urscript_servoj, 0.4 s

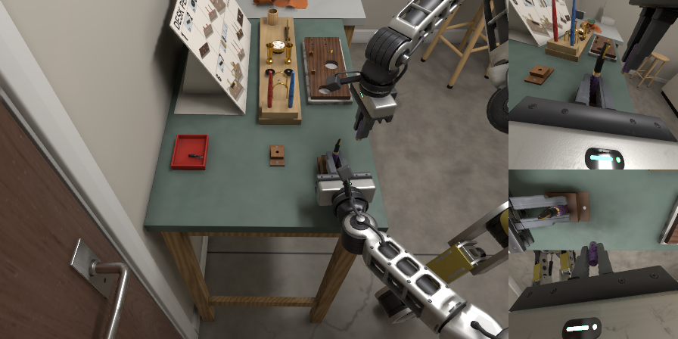R joints 35 128 -39 135 -66 70 -152, 230 -399 944, 0 0 -100, -18 -98 0, 15. L joints 72 -22 -99 55 -13 29 -95, 307 -375 908, -32 -93 -17, -94 33 0, 13. Torso joints 338. Base. Camera 660 29 1553, -22 -55 -80, -92 38 -1
servoj([0.6035, 2.2358, -0.6870, 2.3593, -1.1558, 1.2229, -2.6583]) # right
rq_move(220) # right
servoj([1.2536, -0.3864, -1.7302, 0.9553, -0.2267, 0.5085, -1.6635]) # left
rq_move(226) # left
set_torso([0.338])
set_base([0.000, 0.000, 0.0000])

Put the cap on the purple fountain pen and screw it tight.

servoj([0.4015, 2.2181, -0.2675, 2.1771, -0.9676, 1.4052, -2.5309]) # right
rq_move(254) # right
rq_move(253) # left
